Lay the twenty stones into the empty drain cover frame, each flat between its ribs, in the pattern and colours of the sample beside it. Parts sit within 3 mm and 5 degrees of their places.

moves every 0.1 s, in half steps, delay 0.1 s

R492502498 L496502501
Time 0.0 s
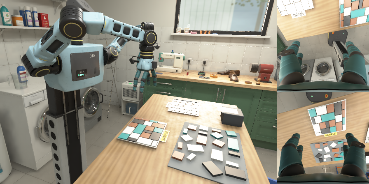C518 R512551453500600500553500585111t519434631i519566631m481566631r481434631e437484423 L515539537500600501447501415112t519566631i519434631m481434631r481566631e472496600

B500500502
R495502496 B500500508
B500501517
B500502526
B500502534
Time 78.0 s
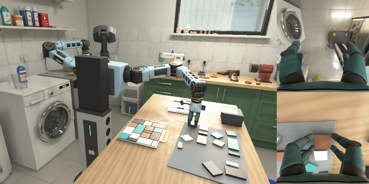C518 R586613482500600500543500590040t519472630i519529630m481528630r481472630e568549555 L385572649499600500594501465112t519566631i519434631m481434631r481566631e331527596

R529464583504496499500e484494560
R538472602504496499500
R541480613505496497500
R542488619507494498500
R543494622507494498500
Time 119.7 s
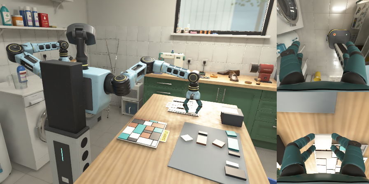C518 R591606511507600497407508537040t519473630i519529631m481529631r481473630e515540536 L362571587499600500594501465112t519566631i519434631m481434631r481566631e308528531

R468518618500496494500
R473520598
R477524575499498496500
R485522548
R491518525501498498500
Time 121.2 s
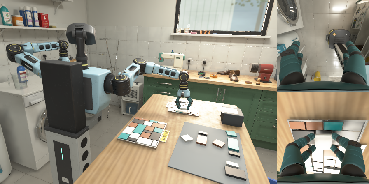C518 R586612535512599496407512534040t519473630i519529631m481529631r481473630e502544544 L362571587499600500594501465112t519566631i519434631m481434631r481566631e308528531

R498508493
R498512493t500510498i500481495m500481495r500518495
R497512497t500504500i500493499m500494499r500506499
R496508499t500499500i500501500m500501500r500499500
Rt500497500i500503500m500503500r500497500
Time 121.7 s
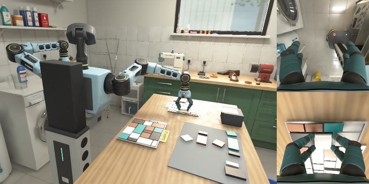C518 R586614534507600497407508535041t519472630i519529631m481529631r481472631e505545543 L362571586499600500594501465112t519566631i519434631m481434631r481566631e308528531

R496500499t500495500i500505500m500505500r500495500
Rt500494500i500505500m500505500r500494500
R497496497i500503500
Rm500502500r500497500
hold
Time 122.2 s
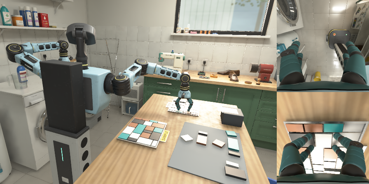C518 R586614534507600497407508535052t519466631i519535631m481535631r481466631e505545543 L362571586499600500594501465112t519566631i519434631m481434631r481566631e308528531

hold
R496484499
R497472495500498500500t500505500i500495500m500495500r500505500
R500464477499488498500
R505468454495476496500i500495500m500495500
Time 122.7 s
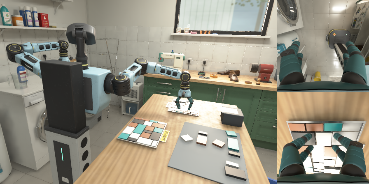C518 R586611534507600497406508534050t519467631i519533631m481534631r481467631e505544543 L362571587499600500594501465112t519566631i519434631m481434631r481566631e308528531

R511474422493466494500t500505500i500495500m500495500r500505500
R517480399493464494500i500495500m500495500r500505500
R522484382491464493500t500504500i500495500m500495500
R522486373491464493500t500504500i500495500m500495500r500504500
R524488370489464493500t500504500i500495500m500495500r500504500
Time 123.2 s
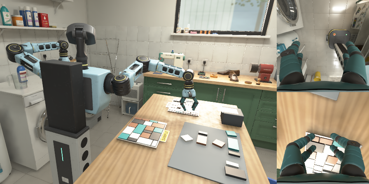C518 R590607516512599495401513511037t519473631i519526631m481527631r481473631e508539540 L362571586499600500594501465112t519566631i519434631m481434631r481566631e308528531

R524490370489464493500t500504500i500495500m500495500r500504500
R524492370489464495500t500504500i500495500m500495500r500504500
R524494370489464495500t500504500i500495500m500495500r500504500
R524494368489464495500t500504500i500495500m500495500r500504500
R524496368489464495500t500504500i500495500m500495500r500504500
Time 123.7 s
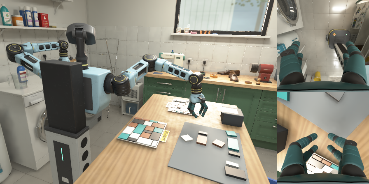C518 R595605491517598493402516486025t519479631i519520631m481520631r481478631e518535531 L362571587499600500594501465112t519566631i519434631m481434631r481566631e308528531

R524498368487464494500t500504500i500495500m500495500r500504500e561490430
R524498370487464494500t500504500i500495500m500495500r500504500e558494425
R524500370487464494500t500504500i500495500m500495500r500504500
R524500370487464494500t500504500i500495500m500495500r500499500
R524500370487464494500t500504500i500495500m500495500
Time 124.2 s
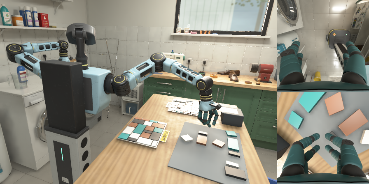C518 R601604463522597490410516460012t519485631i519513631m481514631r481483631e530532516 L362571586499600500594500465112t519566631i519434631m481434631r481566631e308528531

R524500370485464494500t500504500i500495500m500495500
R524502368485464494500t500504500i500495500m500495500r500498500
R524502368485464494500t500504500i500495500m500495500
R525502370485464494500t500504500m500496500
R525504370485466496500t500504500
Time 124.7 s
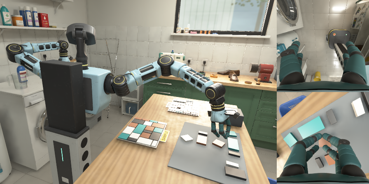C518 R607605433528595488426513434000t519491631i519506631m481506631r481481631e540533497 L362571586499600500594500465112t519566631i519434631m481434631r481566631e308528531

R525504370485466496500t500504500
R525504370483466495500t500502499i500495498m500496498r500504499
R523504378483464493500t500503499i500493497m500495498r500506499
R520506389483466495500m500495498
R514508413485468496500t500503499
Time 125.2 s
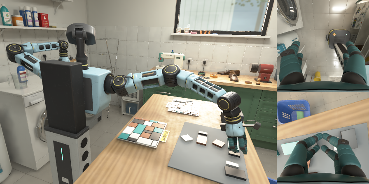C518 R613606406533593485446506416000t519493631i519505631m481501630r481484630e544542473 L362571586499600500594500465112t519566631i519434631m481434631r481566631e308528531

R509510436487474496500
R506510464491482495500
hold
R499504496
hold
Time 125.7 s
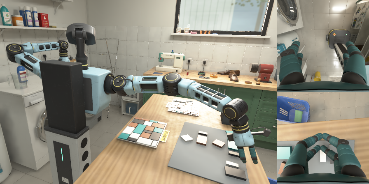C518 R615608395536592484459500409000t519493631i519505631m481500629r481486630e543550461 L362571586499600500594501465112t519566631i519434631m481434631r481566631e308528531

hold
hold
R496514501
R497528503500498500500i500495498
R497534503
R496530501t500502499
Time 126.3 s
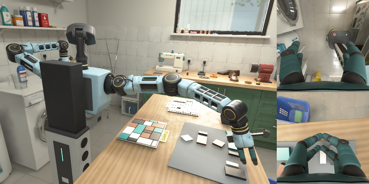C518 R616609395537591484459500409000t519493631i519505631m481500629r481486630e543551461 L362571586499600500594501465112t519566631i519434631m481434631r481566631e308528531

R487518503
R473508509
R453500518
R436498528
R424500533
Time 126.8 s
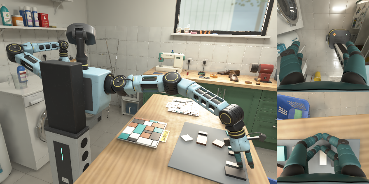C518 R613614396537591483460500409000t519492631i519505631m481500629r481486630e544548464 L362571586499600500594501465112t519566631i519434631m481434631r481566631e308528531

R420502534
R420502534
R425500531
R446486522
R468474510t500502499i500496498
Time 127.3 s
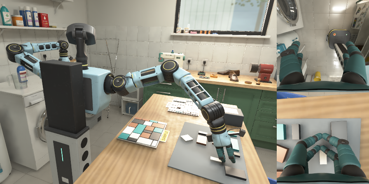C518 R598614404538591483460500408000t519492631i519505631m481500629r481486630e542535475 L362571586499600500594501465112t519566631i519434631m481434631r481566631e308528531

R482470505507500512500t500497499i500502499m500505501r500499500
R482476503510500524500t500489500i500512500m500515502r500495501
R475486508514500533500t500484500i500519500m500522502r500492501
R468492510515500535500m500519501r500492501
R463498513515500535500
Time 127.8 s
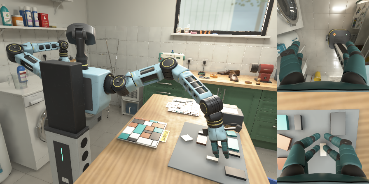C518 R592609406528595488460500408014t519483631i519513631m481511631r481482631e542534477 L362571586499600500594501465112t519566631i519434631m481434631r481566631e308528531

R463502513515500535500
R470508510514502533500i500501500
R478510506513502528500
R485512502509500519500t500501500
R491508502i500499500
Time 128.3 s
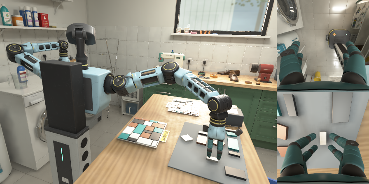C518 R586610409504600498459499409032t519476631i519524631m481523631r481477631e543539474 L362571587499600500594501465112t519566631i519434631m481434631r481566631e308528531

hold
R496502501
hold
hold
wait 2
R501506498500498500500
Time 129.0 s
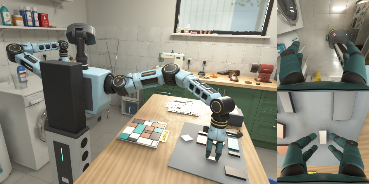C518 R585611409500600500460500408030t519477631i519523631m481523631r481477631e544540472 L362571586499600500594501465112t519566631i519434631m481434631r481566631e308528531

R503514497500496500500
R501520496
R499524498
R496522499
R496522499t500505500i500495500m500495500r500505500
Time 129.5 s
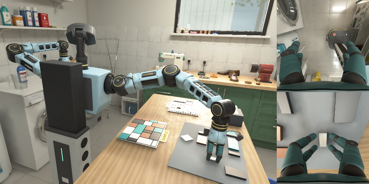C518 R586614409499600500461500408030t519477631i519523631m481523631r481477631e544542471 L362571586499600500594501465112t519566631i519434631m481434631r481566631e308528531

R496518499
R496512499i500495500m500495500r500505500
Rt500505500i500495500m500495500r500505500
Rt500502500i500495499m500496499r500504499
Rt500508497i500486495m500487495r500514495
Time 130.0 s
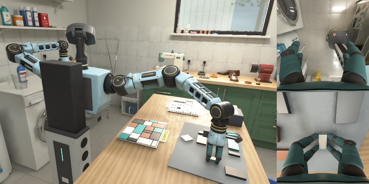C518 R586616409500600500461500408019t519483631i519518631m481518631r481482631e544542471 L362571587499600500594501465112t519566631i519434631m481434631r481566631e308528531

Rt500513494i500478490m500479490r500522490
Rt500515493i500477489m500477489r500523489
Rt500514494i500478490m500478490r500522490
R496496499
R496480499
R495468511
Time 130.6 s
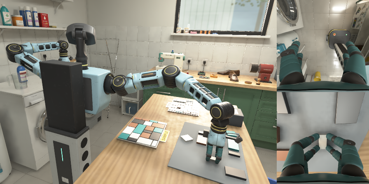C518 R586616409500600500461500408015t519485630i519516630m481515630r481484630e544543471 L362571586499600500594501465112t519566631i519434631m481434631r481566631e308528531

R491462533
R486464565501498498500
R480472594
R476478616500498500500
R475482630
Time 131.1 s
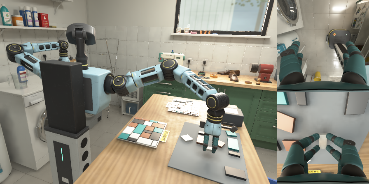C518 R584610420501600500462500408015t519485630i519516630m481515630r481484630e543535480 L362571586499600500594501465112t519566631i519434631m481434631r481566631e308528531

R473486636e467470611
R473488636501498502500e461478610
R473492636
R472494638
R472496638
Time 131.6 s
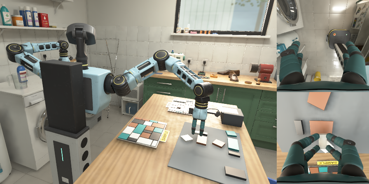C518 R579607448501600499463500407015t519485630i519516630m481515630r481484630e534527503 L362571587499600500594501465112t519566631i519434631m481434631r481566631e308528531

R472496638
R472498638
R472500638501498502500
R472502638
R474504638
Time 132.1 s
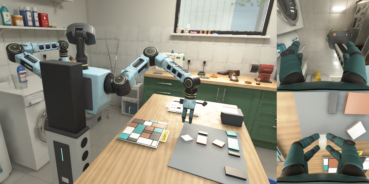C518 R574606478500600499463499407015t519485630i519516630m481515630r481484630e520524523 L362571587499600500594501465112t519566631i519434631m481434631r481566631e308528531

R474506638502498501500
R474508638
R472510638
R472512638
R473514634
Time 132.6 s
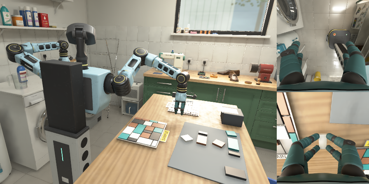C518 R569608507500600499464499407015t519485630i519516630m481515630r481484630e503527536 L362571587499600500594501465112t519566631i519434631m481434631r481566631e308528531

R476516624502498501500
R479518606
R482522582
R487520555
R492514529
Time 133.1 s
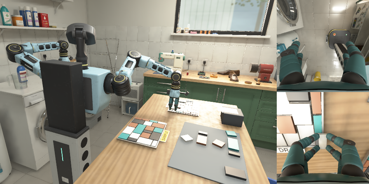C518 R565612530500600499465499406015t519485630i519516630m481515630r481484630e492532542 L362571587499600500594501465112t519566631i519434631m481434631r481566631e308528531

R495508509
hold
hold
hold
R496502499
R496504499
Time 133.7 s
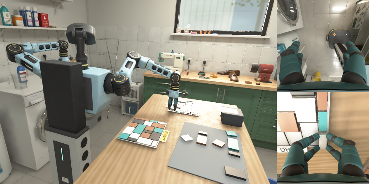C518 R565613532500600500465500406015t519485630i519516630m481515630r481484630e491533543 L362571586499600500594501465112t519566631i519434631m481434631r481566631e308528531

R496508499
R496510499t500510496i500483493m500483493r500517493
R496508499t500503499i500494498m500494498r500506498
R496506499t500499500i500501500m500501500r500499500
Rt500497500i500503500m500503500r500497500
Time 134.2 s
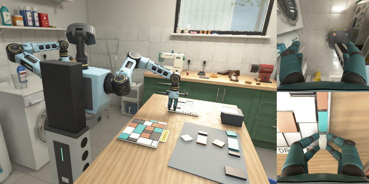C518 R565615532500600500465500406016t519484630i519516630m481516630r481484630e492534543 L362571587499600500594501465112t519566631i519434631m481434631r481566631e308528531

Rt500497500i500503500m500503500r500497500
R497498497
R497496497i500502500m500502500r500498500
Rt500498500i500502500m500503500r500498500
Rt500498501i500502501
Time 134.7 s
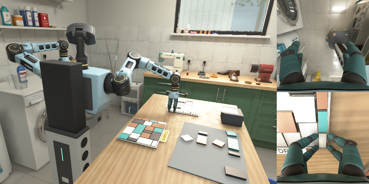C518 R565615532500600500465500406023t519481630i519520631m481519630r481480630e492534543 L362571587499600500594501465112t519566631i519434631m481434631r481566631e308528531

Rt500498501r500498501
Rt500498501i500502501
Ri500501500m500501501
hold
R496492499
R496478499
R501468488501500498500t500505500i500495500m500495500r500505500
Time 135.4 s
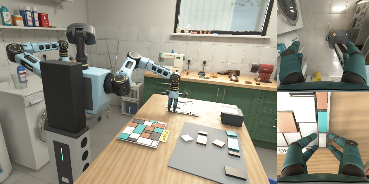C518 R565614532500600500465500406028t519478631i519522631m481523631r481478631e492534543 L362571587499600500594501465112t519566631i519434631m481434631r481566631e308528531

R507464467498500493500
R517470438496500491500t500501499i500498499m500497499r500502499
R526474412495500488500t500505498i500492497m500491497r500509497
R532480391495500488500t500501500i500498500m500498500r500502500
R538482378495500488500t500507498i500490497m500490497r500510497
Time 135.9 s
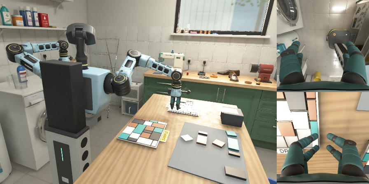C518 R569608522505600498465500406017t519483630i519516630m481516630r481484630e492531542 L362571587499600500594501465112t519566631i519434631m481434631r481566631e308528531

R538486371495500488500t500510497i500485494m500485494r500515494
R540488370495500486500t500499501i500503501m500503501r500497501
R540490370494500486500i500507503
R540492370494500486500
R540494370493500488500
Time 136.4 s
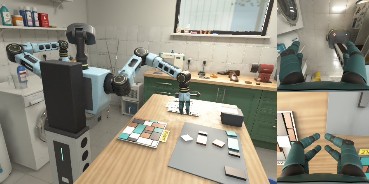C518 R578605495514599496465501406013t519485631i519514630m481514630r481486630e504527535 L362571586499600500594501465112t519566631i519434631m481434631r481566631e308528531

R540496370493500488500
R541496368494500486500
R541496368494500486500
R541498368494500486500
R540498370494500486500
